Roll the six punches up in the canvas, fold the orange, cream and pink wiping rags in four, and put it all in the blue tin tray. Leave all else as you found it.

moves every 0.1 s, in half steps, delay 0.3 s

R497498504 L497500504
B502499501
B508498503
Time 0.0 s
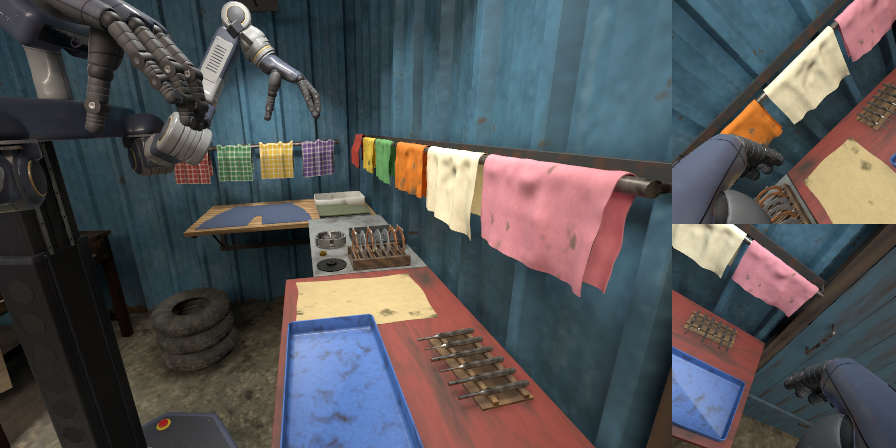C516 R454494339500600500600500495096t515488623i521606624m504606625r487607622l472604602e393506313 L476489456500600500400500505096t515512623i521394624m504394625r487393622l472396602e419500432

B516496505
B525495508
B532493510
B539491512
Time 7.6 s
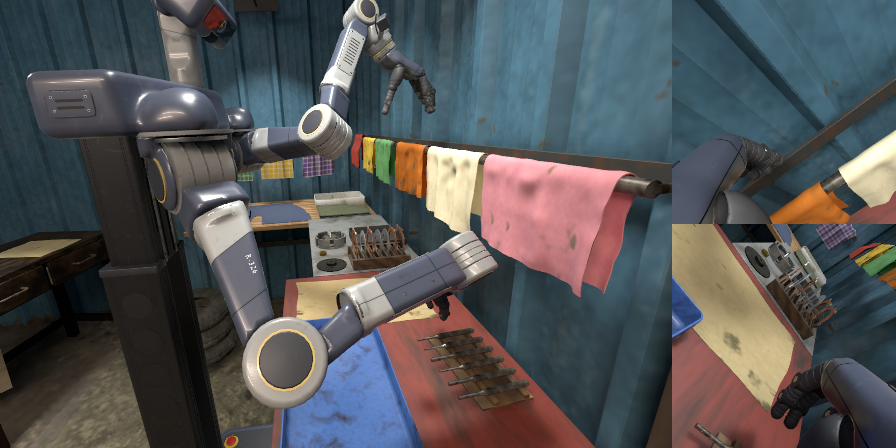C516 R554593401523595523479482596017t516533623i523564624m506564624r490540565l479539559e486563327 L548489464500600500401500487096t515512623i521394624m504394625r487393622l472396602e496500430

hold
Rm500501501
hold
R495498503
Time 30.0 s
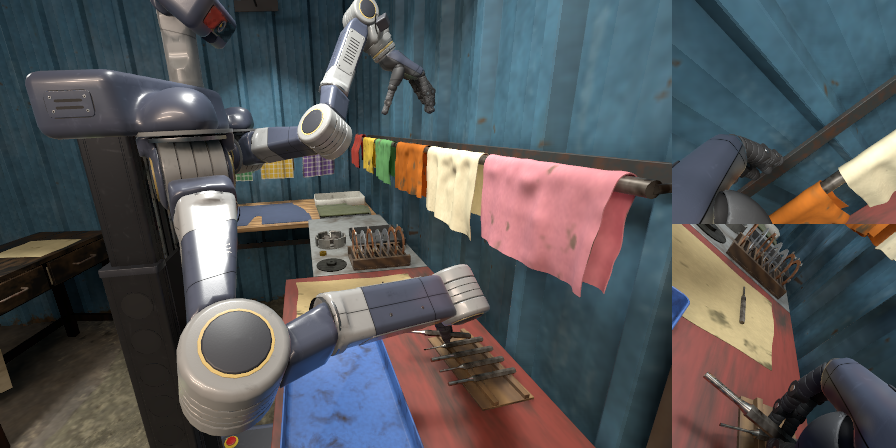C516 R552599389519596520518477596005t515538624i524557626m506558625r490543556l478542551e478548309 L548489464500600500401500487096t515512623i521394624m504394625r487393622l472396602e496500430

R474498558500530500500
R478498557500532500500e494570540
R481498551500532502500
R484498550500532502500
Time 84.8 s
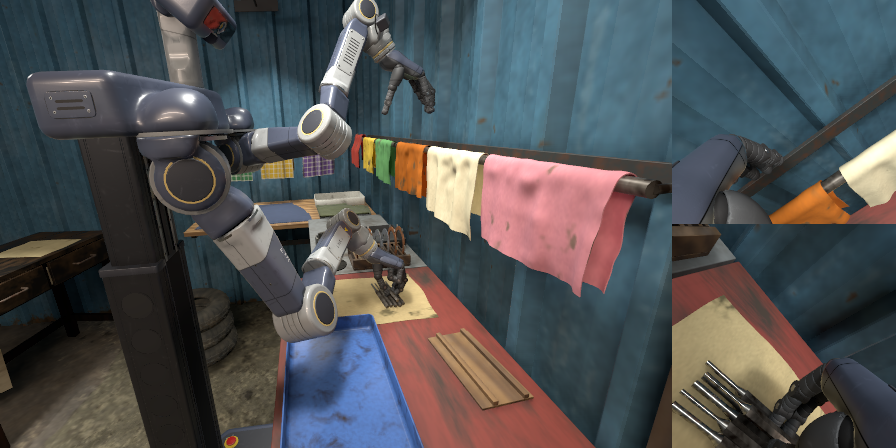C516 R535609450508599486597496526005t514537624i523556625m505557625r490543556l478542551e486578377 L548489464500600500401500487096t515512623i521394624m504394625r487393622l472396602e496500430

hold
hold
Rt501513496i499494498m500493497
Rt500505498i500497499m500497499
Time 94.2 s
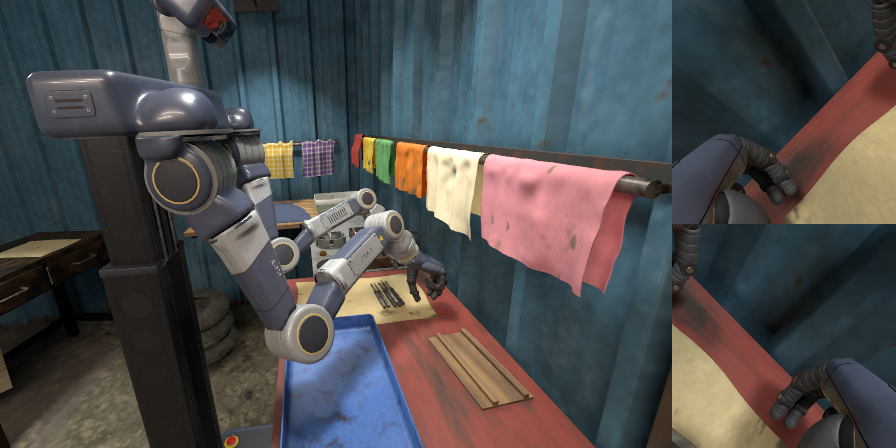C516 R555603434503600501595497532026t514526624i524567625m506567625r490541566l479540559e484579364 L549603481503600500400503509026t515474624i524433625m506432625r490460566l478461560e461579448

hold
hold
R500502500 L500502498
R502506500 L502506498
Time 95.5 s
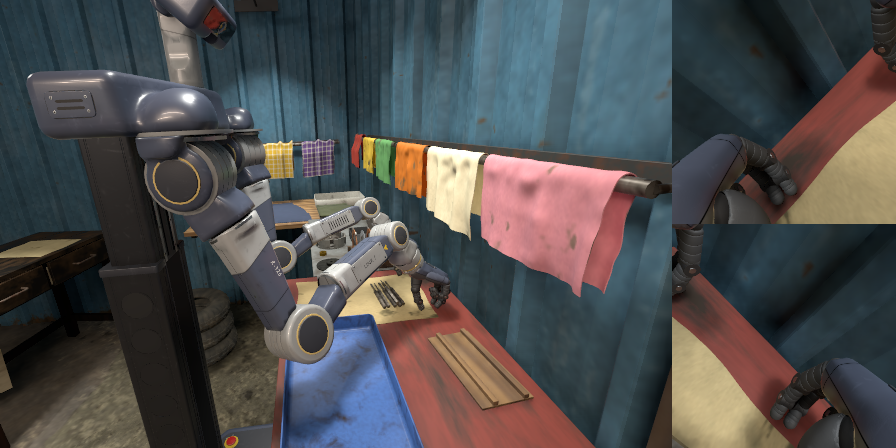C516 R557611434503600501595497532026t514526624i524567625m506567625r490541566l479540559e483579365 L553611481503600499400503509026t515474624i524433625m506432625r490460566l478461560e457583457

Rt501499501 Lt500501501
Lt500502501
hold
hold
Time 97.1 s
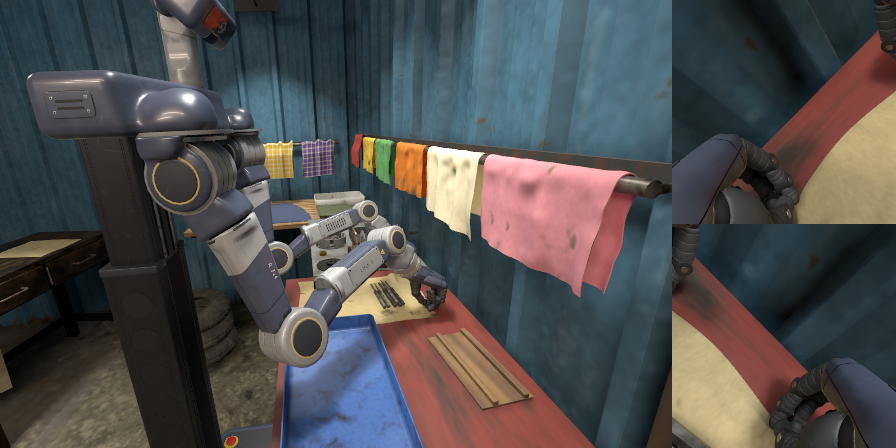C516 R556612433503600501595497532000t517552617i522557623m505551620r490541561l479540555e482580364 L551612481504600499400504509000t517448617i523443623m505450620r490460561l479461555e456584458

Ri501503501m500504502r500500502l500500502 Lt499505502
Rl500500502 L498502500t500505501
Rt500496501 Lt500506501i499501500
hold
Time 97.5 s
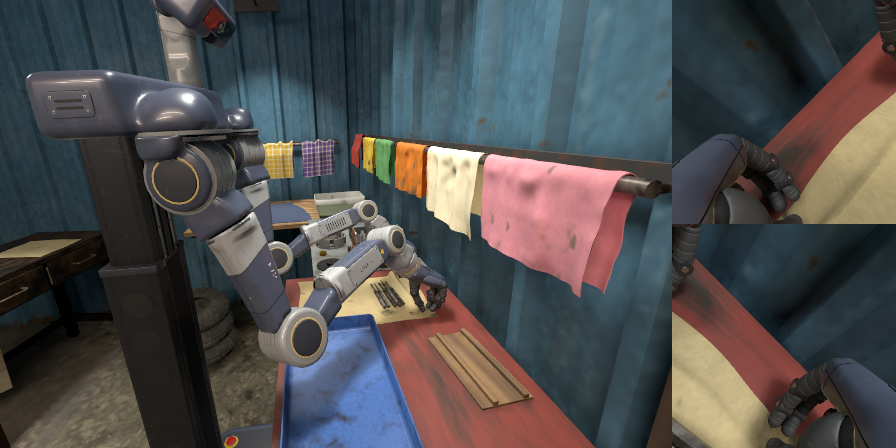C516 R556612434503600501595497532008t515536624i523560625m506560625r490540564l479539557e482580364 L551612481504600499400504509010t515464624i524438626m506439626r490460566l479461559e456584458

Rt500495501 Lt500506501
R496498499t500495501 L496500499
R496494499t500493501i500501500m500502500 L496496499t500507501i500498500m500498500
R498488500t499494500 L498488500t499506501
R500482500t500496500i500503500m500504500 L498482500t499507501i500496500m500496500
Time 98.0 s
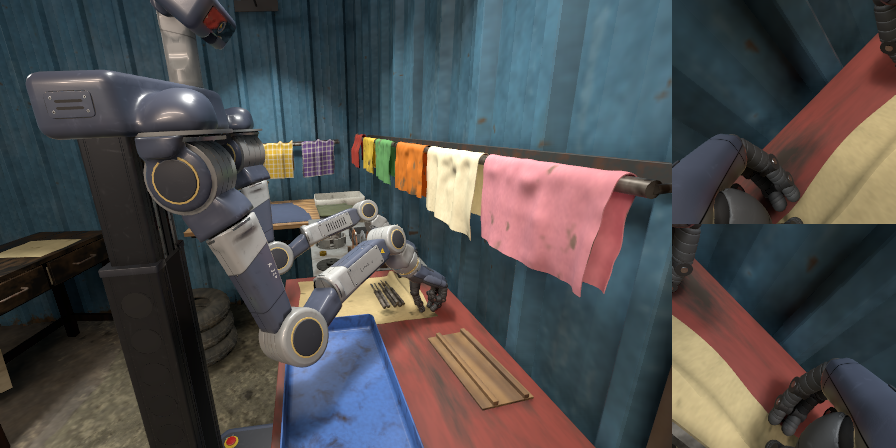C516 R556611433503600501595497532012t515534624i524562625m506560625r490540566l478539559e482580364 L551611481504600499400504509012t515467624i523439626m506439626r490460566l479461560e456583458

R498482500t500499500 L498480500t500501500
R496484499t500498500i500505500m500505500 L498484500t500501500i500495500m500495500
R498488500 L500488500t501500499
R498494500t500496500i500505500m500505500 L498492500t500503500i500495500m500495500
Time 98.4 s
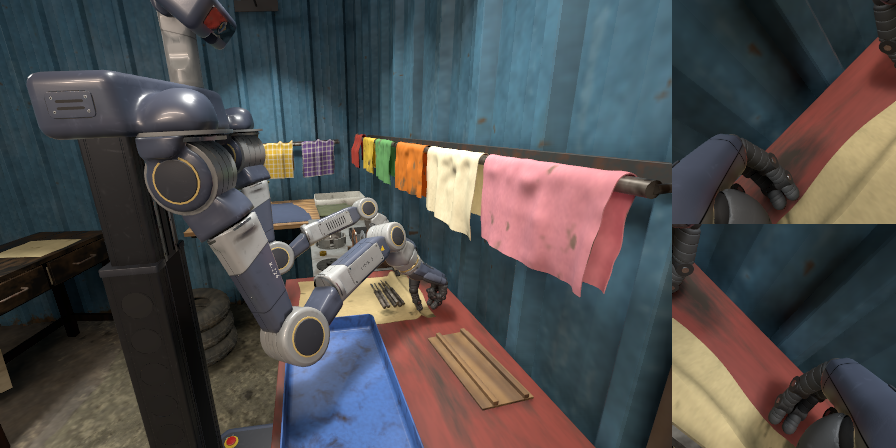C516 R556609433503600501595497532020t515528625i524563625m506563625r490540566l478539559e482580364 L551609481504600499400504509021t515473625i523437626m506437626r490460566l479461560e456583458

R496498499 L494496499
R494498499t500495500i500505500m500505500 L492500500t500504500i500496500m500495500
R492498498 L490500500i500497500
R490500498t500495500i500505500m500505500 L486500499t500504500i500496500m500496500
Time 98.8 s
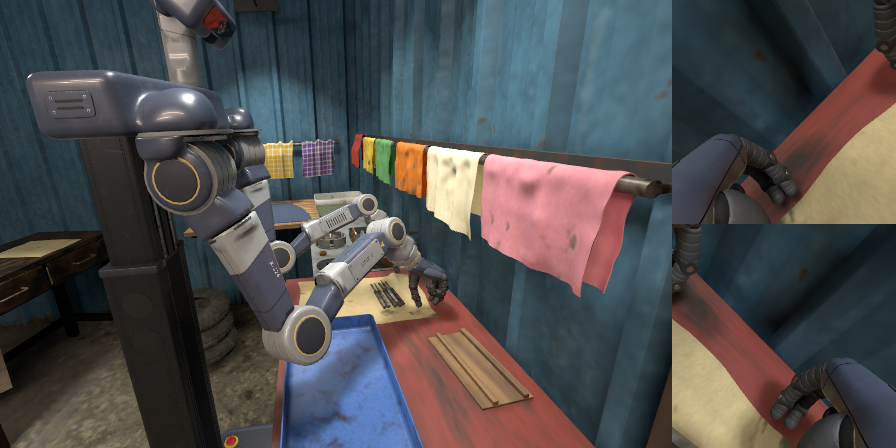C516 R556607433503600501595497532029t515525625i524569625m506569625r490540566l478539559e483580365 L551607481504600500400504509029t515475625i523431626m507431626r490460566l479461560e457583457

R490500498 L486500499t500504500i500496500m500497500
R490500498t500495500i500504500m500505500 L486500499t500505500i500496500m500496500
R488500498i500503500 L486500499i500496500m500496500
R488500498t500495500i500505500m500504500 L484500499t500504500i500496500m500496500
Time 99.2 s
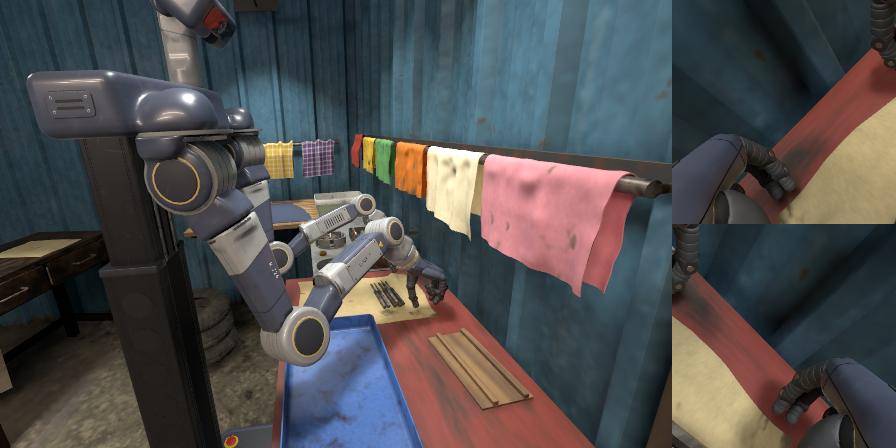C516 R554607433503600501595497532037t515521625i524573625m506573625r490540566l478539559e482580364 L549607481504600500400504509036t515479625i523427626m507427626r490460566l479461560e455584458

R490500498m500503500 L484500499t500504500i500496500m500496500
R490504498t500497500 L486504499
R492512498 L490512500
R496518499m500501500 L496518499
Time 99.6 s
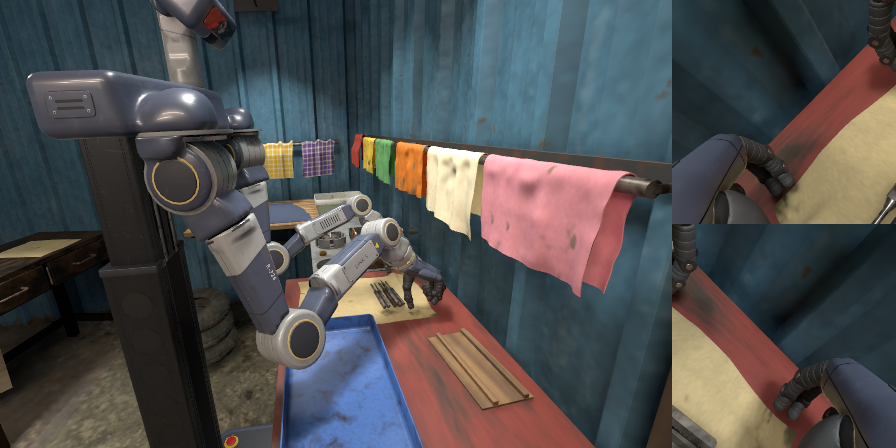C516 R552607433503600501595497532047t515516625i524578625m506578625r490540566l478539559e480581364 L546607481504600499400504509046t515484625i523422626m507422626r490460566l479461560e452585459

R498520498 L498520500
R498516498 L498516500
R498510500 L498510500
R498508500t501500500 L498510500
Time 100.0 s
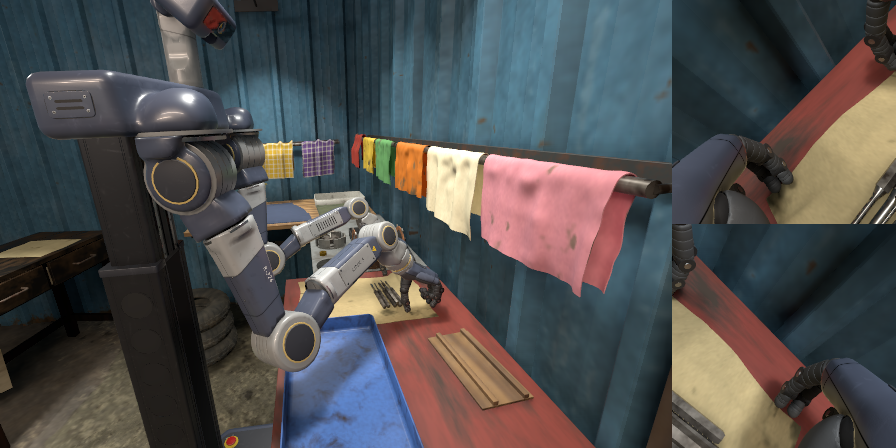C516 R551610433503600501595497532052t514513625i524580625m506580625r490540566l478539559e478582364 L544610481504600499400504509052t515486625i523420626m507419626r490460566l479461560e449586461

Lt501501500
Rt501499500
Lt502502500
hold
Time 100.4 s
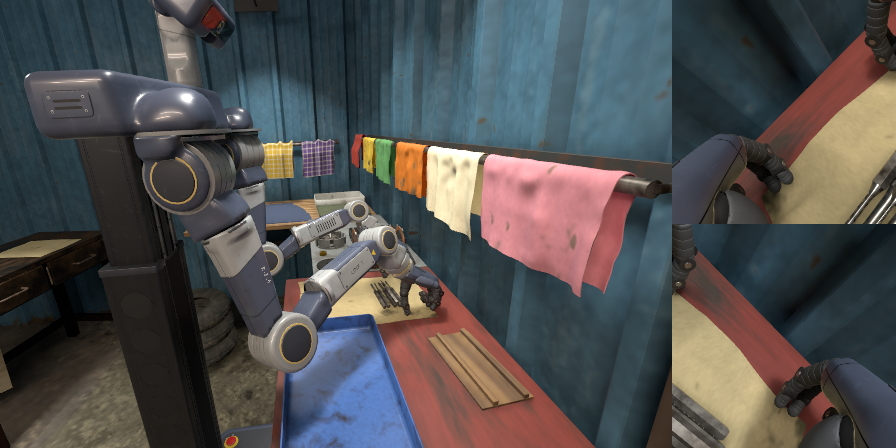C516 R551611433503600501595497532052t514514625i524580625m506581625r490540566l478539559e477582364 L544611481504600499400504509051t514486625i523420626m507419626r490460566l479461560e449586461

Rt501502500i500499500m500499500 L496508501t502497500i500502500m500502500
R496506499t501510499i499495500m500495499r500500499l501500499 L494508501t502488499i500506499m500506498r500500498l500500498
R494504499t502520497i499490499m500491498r500500497l501500497 L494506501t502477496i499511498m499511497r500500497
R493504496t503533492i499484497m500485496 L494506501t504464490i499518496m499517495l501500497
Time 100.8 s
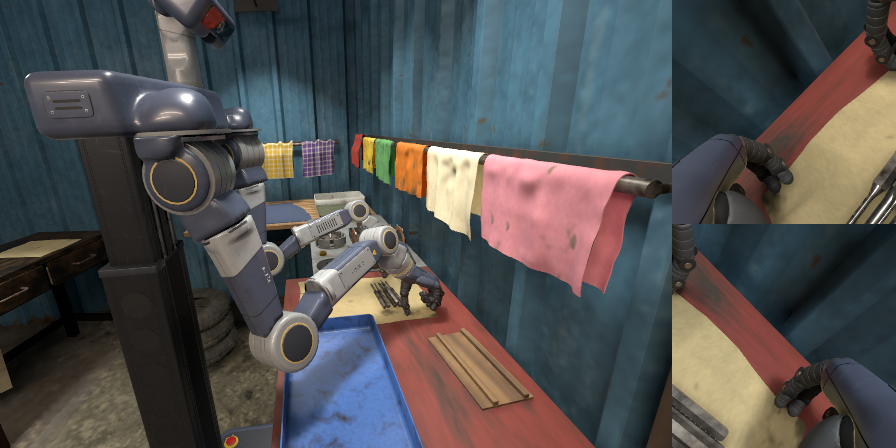C516 R551611433503600501595497532053t514513624i524580625m506581625r490540566l478539559e478582364 L544611481503600500400503509052t514487624i523420626m507420626r490460566l479461560e449586461

R495504497500500498500t503531491i499483497m500484496r500500497 L494506501t503472492m499514497r500500497l501499497
R495500497t502521493i499486497m500487497r500500497l501500498 L494500501t499515504i501495502m500495503r500500502l500500502
R492498498t500503500i500494499m500494500l501500498 L492498500t498523508m501492504l500500502
R492498498t499494504i500499501m500499502r500500497l500500498 L492498500t498523506i501488503
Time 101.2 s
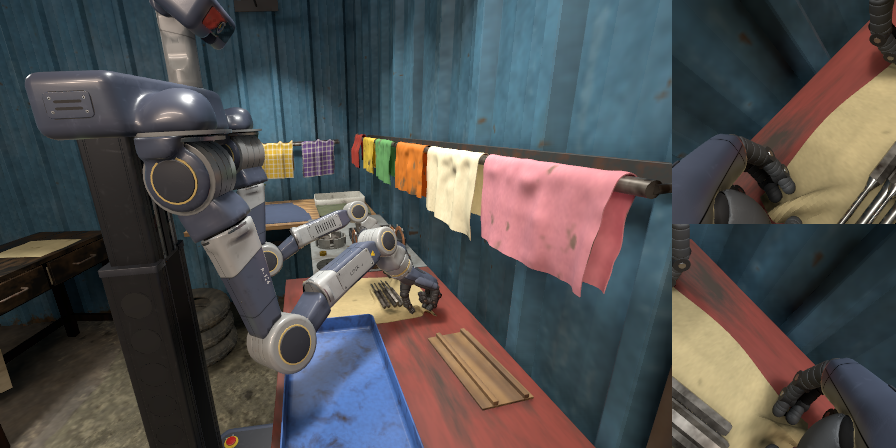C516 R550612432503600501595497532016t517537620i523567624m506569622r490540563l479539557e477582364 L543612481503600499400503509010t517460619i523435623m506434622r491460563l479461557e448586461

R492500498t499493504 L492504500t499509502i501497501m500501500r499500502l500500501
R494500499t499489504i500503501m500504502r500500501l500500501 L492506500t499507501i500503500m500502500
R494500499t498487504i501506502m500505502r500501504l500500504 L492506500t500501501i500506500m500504500
R494500499t498486504i501507502m500506502r500500504l500499503 L492506500t500500501i499502499m500501500
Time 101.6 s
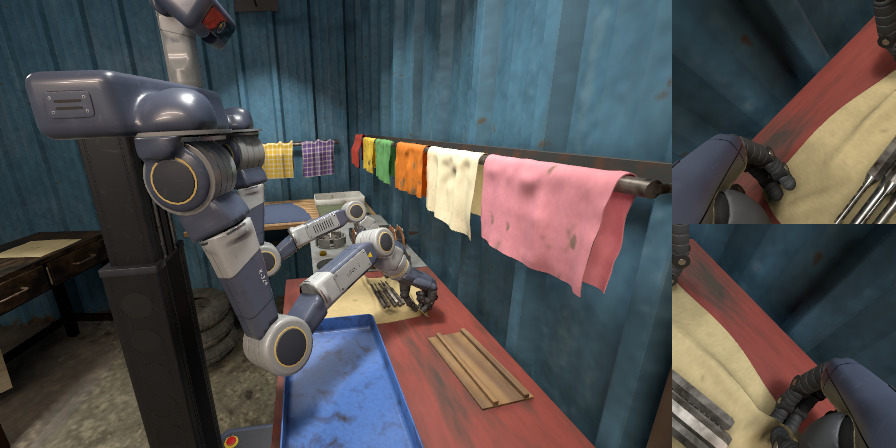C516 R549612432503600501595497532003t517543620i523560623m506561623r490540560l479539554e475583364 L542612481504600499400504509031t515474624i524426626m506429625r490460565l479461559e446586462

R494500499t499491503i501504502m500502502l500499502 L491506502t501490499i499505499m500504499r500499498l500500499
R493502496t499493502m500500501r500500502l500500502 L491506502t503478493i499511497m499510496r500500497l501500497
R493504496t500500501i500499500r500500502 L494506501t503478492i499512497m499511496
R492504498t501514497i499492498m500494498r499500500l500501500 L494504499t504472486i498516495m499515494r500500497
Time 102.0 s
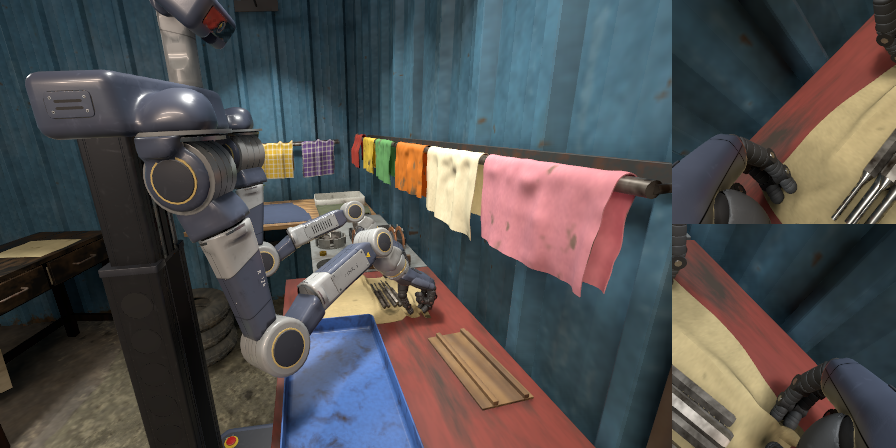C516 R548612432504600501595496532020t515531624i524566625m506566625r491540564l479539558e474583364 L541612481504600499400504509023t515470624i523431625m506432625r490460566l479461559e445586463

R492506498t503525491i498486496m499488495r500500497l501501498 L494500501t502479489i498513496m500512495r500500497l501499497
R493504496t505536482i497481493m499483492 L492500500
Rt503525487r500500497l501501497 Li499514495m500509496r500500497
Rt502518491i499489496m500492497r500500497 Lt502485492m500509497r500499497l500500498
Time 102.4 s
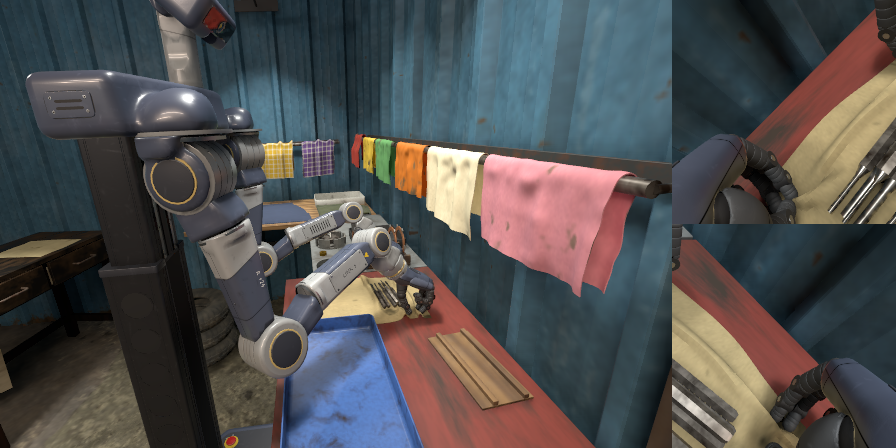C516 R547612431503600501595497532010t515537623i523562625m506562624r490540565l478539559e473584363 L540612482504600499400504509000t517451617i523440623m505443621r490460563l479461557e444587464

Rt502514494i499490497m500494498l500500498 Lt501488495i499513496m500508498l500500498
Rt502511496i500492498m500495499r500500497l500500498 Lt500493498i498510498m500505499r500499497l500500498
Rt501506498i499494498m500497499l500500498 Lt499498501i498507499m500503500l500499498
R498502500t500501500i500496499m500498500r500501497l500501498 Lt498502502i499505499m500502500r500499498
